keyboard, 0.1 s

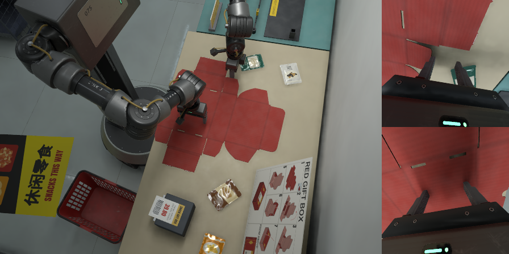R -103 1273 591, 0 100 -1, -95 0 30, 85. L 74 1251 805, 0 100 0, 30 0 95, 49. Base. Camera 1288, -8 91 40, 100 9 0

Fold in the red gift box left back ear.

L> a2 r7 s6
